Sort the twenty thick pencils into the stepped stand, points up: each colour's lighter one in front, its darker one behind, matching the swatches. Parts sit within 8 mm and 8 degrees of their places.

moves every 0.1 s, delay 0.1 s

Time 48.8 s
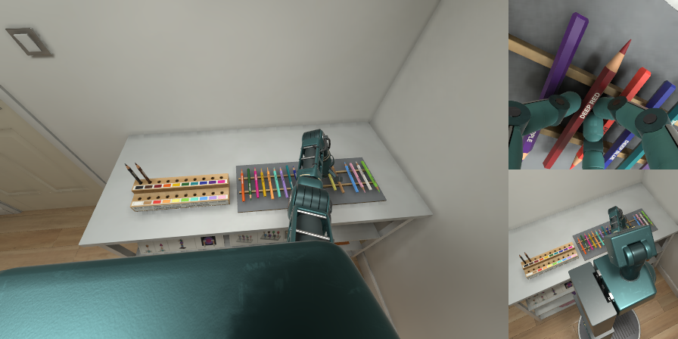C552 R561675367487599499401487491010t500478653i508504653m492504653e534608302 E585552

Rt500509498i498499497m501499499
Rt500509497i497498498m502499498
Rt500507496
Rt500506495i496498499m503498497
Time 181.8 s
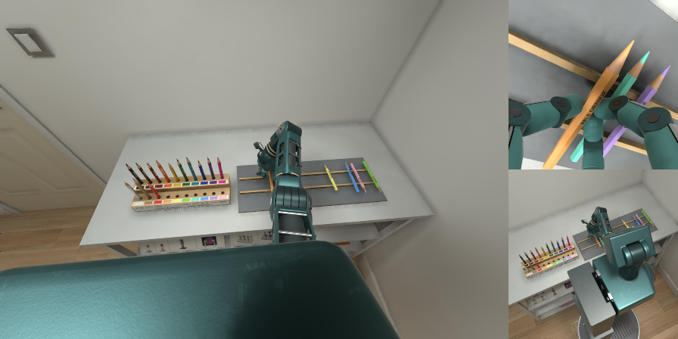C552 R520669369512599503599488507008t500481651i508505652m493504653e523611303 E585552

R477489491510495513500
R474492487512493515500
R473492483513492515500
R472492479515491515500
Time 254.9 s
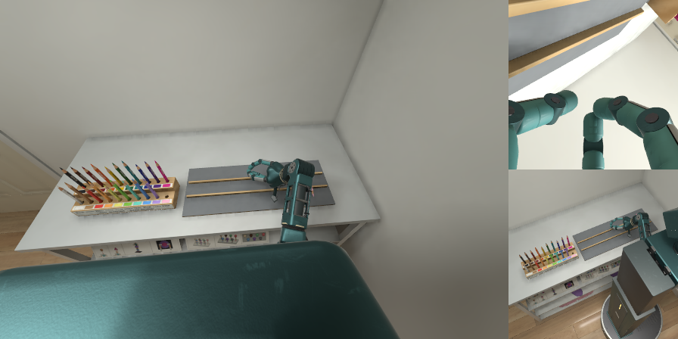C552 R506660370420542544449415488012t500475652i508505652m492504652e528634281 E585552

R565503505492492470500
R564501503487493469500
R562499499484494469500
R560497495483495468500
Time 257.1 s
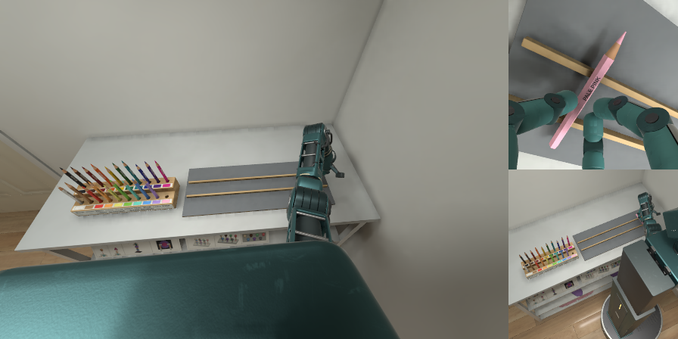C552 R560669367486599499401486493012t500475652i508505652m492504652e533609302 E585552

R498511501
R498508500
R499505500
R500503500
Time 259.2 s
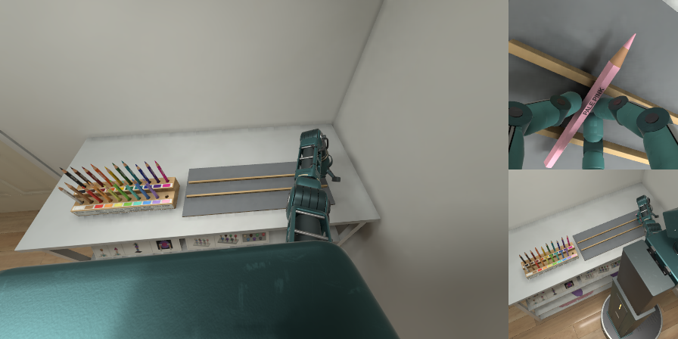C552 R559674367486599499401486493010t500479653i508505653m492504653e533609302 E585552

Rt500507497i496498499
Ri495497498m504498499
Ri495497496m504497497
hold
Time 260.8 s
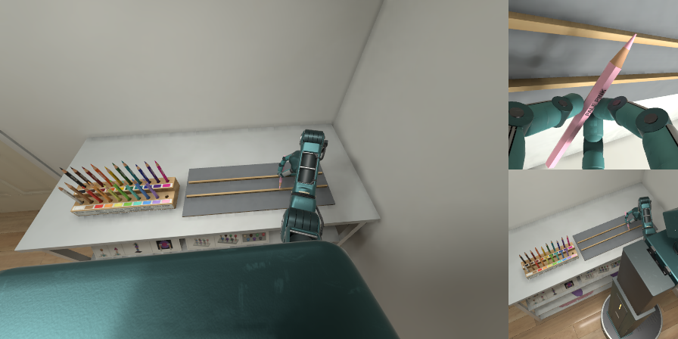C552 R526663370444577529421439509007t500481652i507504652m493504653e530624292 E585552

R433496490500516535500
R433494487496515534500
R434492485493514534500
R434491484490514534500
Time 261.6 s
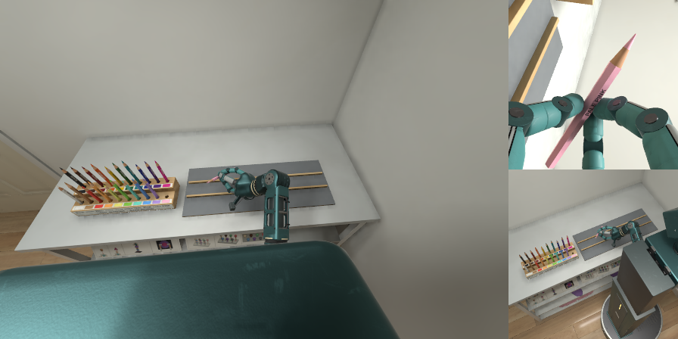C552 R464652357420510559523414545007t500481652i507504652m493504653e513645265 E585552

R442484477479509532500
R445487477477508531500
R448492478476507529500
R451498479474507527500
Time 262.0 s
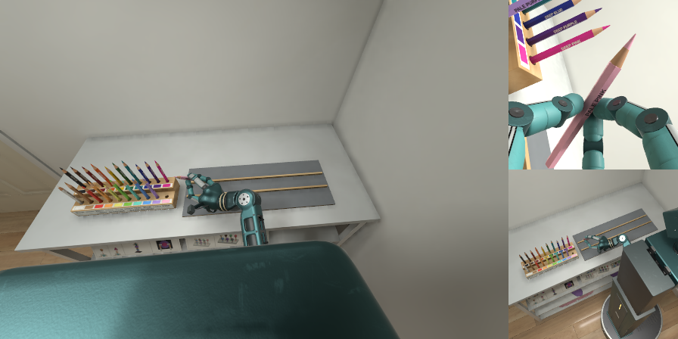C552 R439645348428495569563452562007t500481652i507504652m493504653e507649254 E585552

R454504484474507524500
R458509490477505519500
R470507502486503511500
R482503511
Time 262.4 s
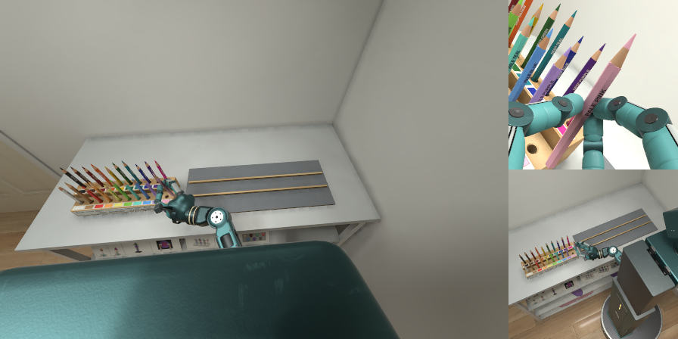C552 R420647342436499576576497564007t500481652i507504652m493504653e502649252 E585552

R492501509
R498501503499500500500
R500500500
hold
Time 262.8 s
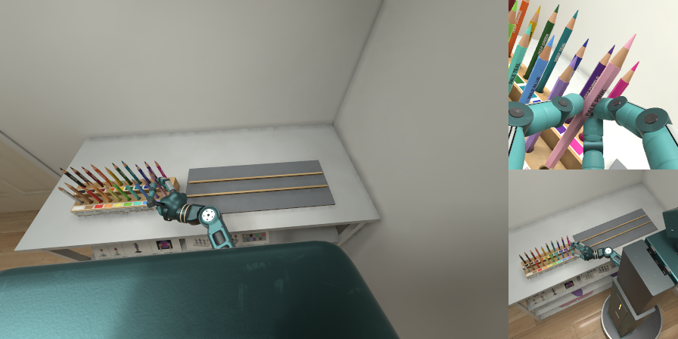C552 R417647345436500577577500564007t500481652i507504652m493504653e500648254 E585552

R500500500
R500504501
R500507501499500500500
R500507501
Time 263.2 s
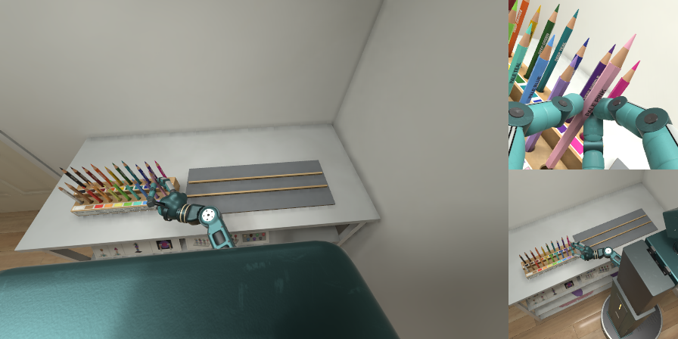C552 R417648345436500577577500564007t500481652i507504652m493504653e500648254 E585552

R500507500
R500508500
R500511500
R500513500
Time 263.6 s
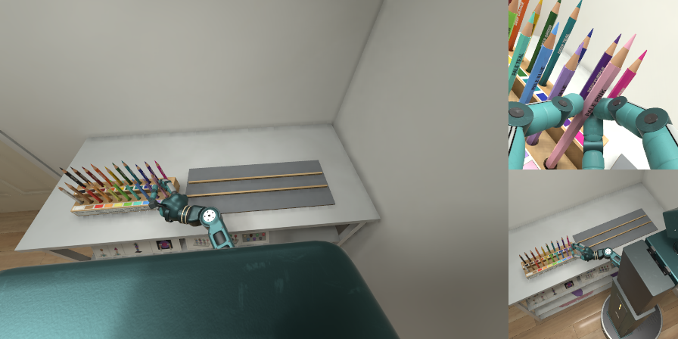C552 R417652345436501577577501564007t500481652i507504652m493504653e500648255 E585552

R500513500
R500512500
R500511499
R500507499
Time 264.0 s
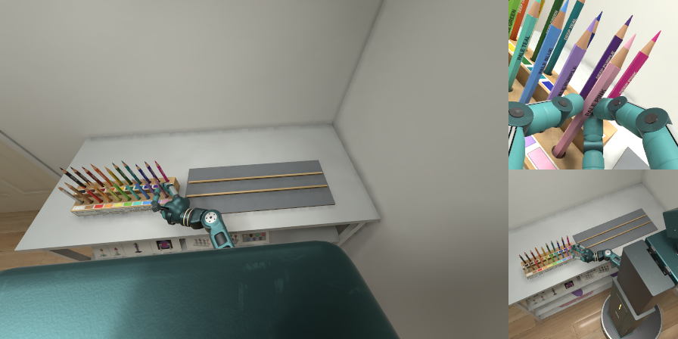C552 R417658345436501577577501564007t500481652i507504652m493504653e500648255 E585552

hold
hold
Rt500493500i500500501m501500500
Rt500488500
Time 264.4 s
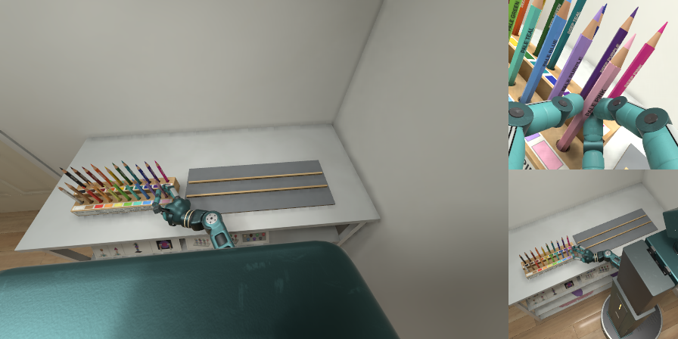C552 R417659345436501577577501564008t500480652i507504653m493504653e500648255 E585552

Rt500484499
Rt500493500i499500500
Rt500502500i499500499
Rt500507501
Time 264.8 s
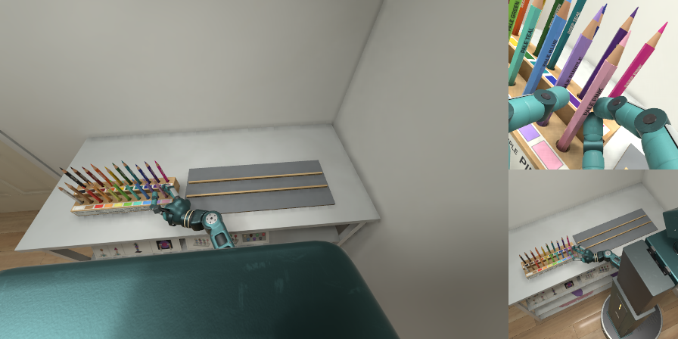C552 R417659345436501577577501564016t500468652i508504653m492504653e500648255 E585552

hold
Rt500503500
hold
Rt500501500
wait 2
R505499496t500503500i512507500m488507500
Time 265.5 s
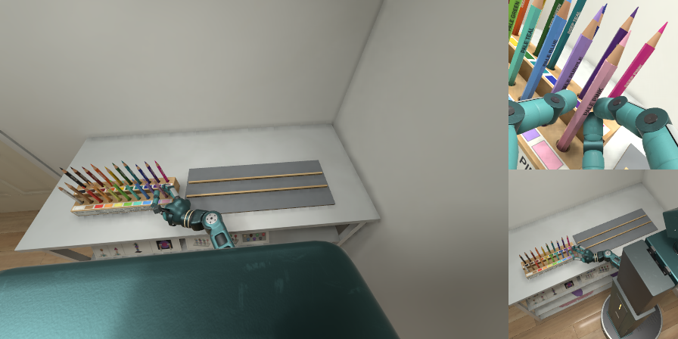C552 R417659345436501577577501564012t500475652i508504653m493504653e500648255 E585552

R511498490t500497500i517510500m483510500
R517495482t500491500i520512500m480512500
R521490477t500485500i519511500m481511500
R521482475t500483500i517510500m482510500
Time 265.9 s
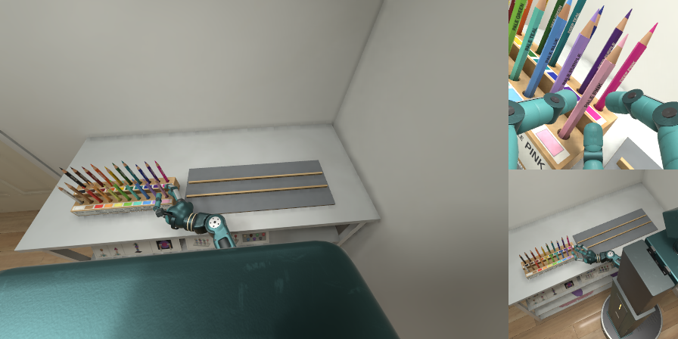C552 R423657339436501577577501564041t500470653i524514653m476514653e505651247 E585552

R518474475t500483500i517510500m483510500
R517471477t500482500i516509500m483510500
R516472479t500482500i517510500m484510500
R514479483t500482500i516509500m484509500
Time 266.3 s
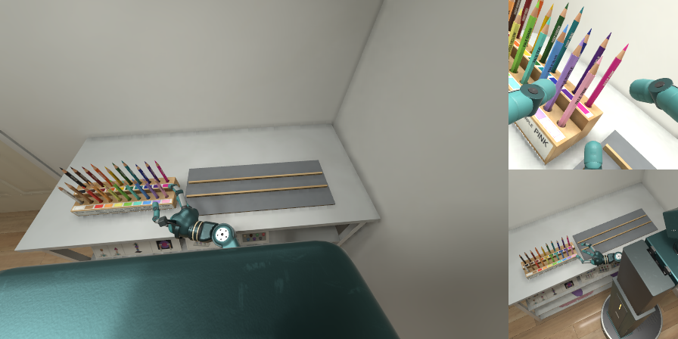C552 R430647330436501577577501564081t500451653i542524653m458524653e510652238 E585552

R510487487t500482499i516510499m484509499
R505494493t500481499i516509499m484509499
Rt500481499i516509499m484509499
Rt500489501m488507500
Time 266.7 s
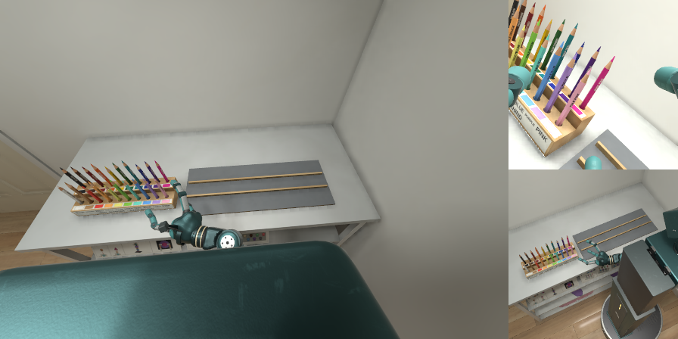C552 R435641324436501577577501564133t500424652i564537653m436537653e513653232 E585552

Rt500495501i506504500
Rt500499500
hold
hold
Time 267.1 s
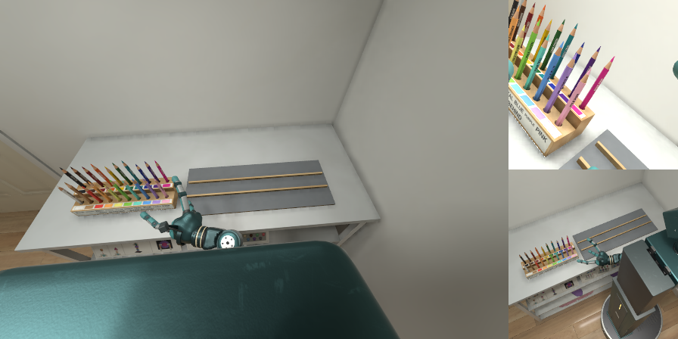C552 R435641324436501577577501564148t500416653i573542652m426543653e513653232 E585552

hold
hold
hold
hold
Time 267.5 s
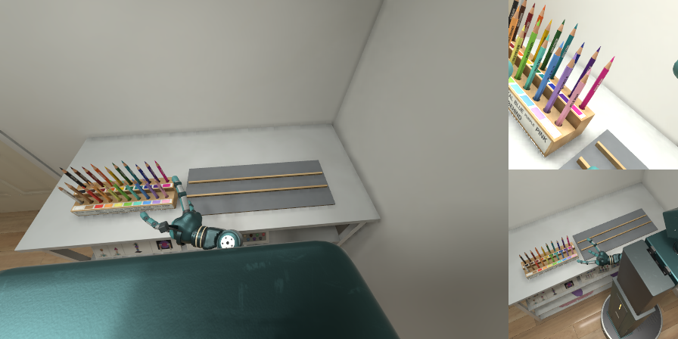C552 R435641324436501577577501564148t500415652i573542653m426542653e513653232 E585552

hold
hold
hold
hold
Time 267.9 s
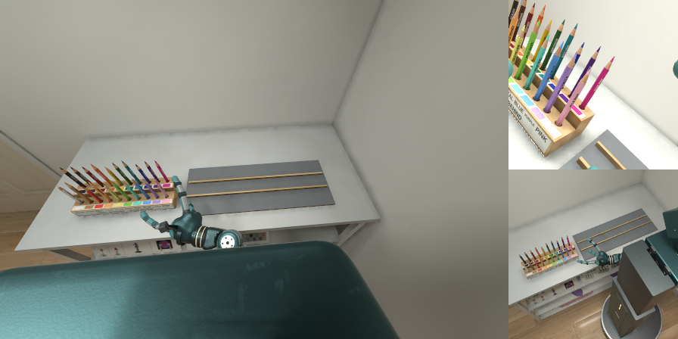C552 R435641324436501577577501564148t500415652i573542653m426542653e513653232 E585552

done
